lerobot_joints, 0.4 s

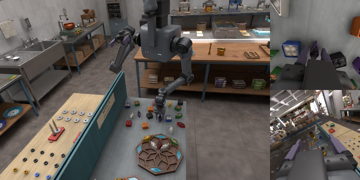R joints 55 1 -34 130 -2 -95 45, 502 -1 776, 95 30 -8, 27 -93 -26, 94. L joints -23 3 -21 105 34 -81 13, 267 166 32, 0 -1 -100, 44 -90 0, 45. Torso joints 603. Base. Camera 1296 796 1143, -63 -55 -55, -61 79 -8
{"right_j1.pos": 55.5, "right_j2.pos": 1.2, "right_j3.pos": -34.1, "right_j4.pos": 130.0, "right_j5.pos": -1.5, "right_j6.pos": -95.1, "right_j7.pos": 45.0, "right_grip.pos": 100, "left_j1.pos": -22.9, "left_j2.pos": 2.8, "left_j3.pos": -20.7, "left_j4.pos": 104.7, "left_j5.pos": 33.6, "left_j6.pos": -80.6, "left_j7.pos": 13.2, "left_grip.pos": 48, "t1.pos": 603.0, "forward.pos": 0.0, "left.pos": 0.0, "turn_left.pos": 0.0}

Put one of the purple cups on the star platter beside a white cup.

{"right_j1.pos": 55.5, "right_j2.pos": 1.2, "right_j3.pos": -34.1, "right_j4.pos": 130.0, "right_j5.pos": -1.5, "right_j6.pos": -95.1, "right_j7.pos": 45.0, "right_grip.pos": 100, "left_j1.pos": -23.0, "left_j2.pos": 2.7, "left_j3.pos": -20.6, "left_j4.pos": 104.7, "left_j5.pos": 33.6, "left_j6.pos": -80.6, "left_j7.pos": 13.1, "left_grip.pos": 28, "t1.pos": 603.0, "forward.pos": 0.1, "left.pos": -0.1, "turn_left.pos": 0.0}
